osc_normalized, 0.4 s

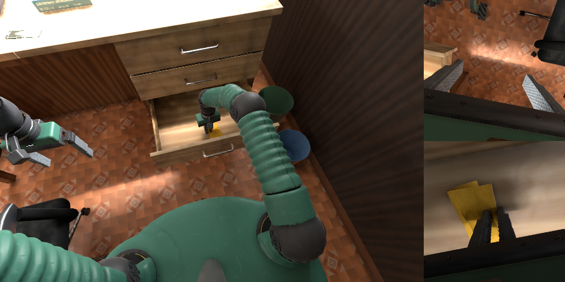R 599 -127 469, 0 0 -100, -10 100 0, 14. L 412 342 824, 0 0 -100, 0 100 0, 110. Base. Head -14 63. Camera 94 -15 1363, 44 -11 -89, -25 -97 0

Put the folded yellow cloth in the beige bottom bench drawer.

[-0.001, -0.008, 0.006, -0.004, -0.005, -0.010, 0.87, 0.000, 0.000, 0.000, 0.000, 0.000, 0.000, -1.00, 0.000, 0.000, 0.000, 0.000, 0.000]
